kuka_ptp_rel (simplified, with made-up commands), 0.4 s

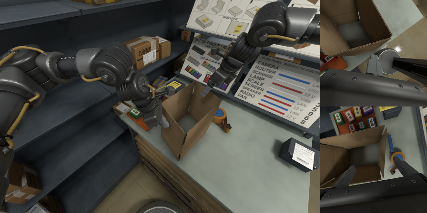R joints 114 37 -107 99 -68 12 110, 590 -231 329, 23 20 -95, 71 -71 2, 110. L joints 94 17 -82 120 -69 0 106, 418 -21 286, 1 -46 -89, -100 -2 0, 0. Torso joints 820. Base. Head 0 47. Camera 130 0 696, 68 0 -73, 0 -100 0

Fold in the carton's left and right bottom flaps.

R: PTP_REL {A1 -0.25, A2 0.28, A3 0.03, A4 0.01, A5 0.12, A6 -0.13, A7 0.70}
R: GRIP(110.0)
L: PTP_REL {A1 0.00, A2 -0.03, A3 -0.01, A4 -0.11, A5 0.00, A6 0.04, A7 -0.08}
L: GRIP(0.2)
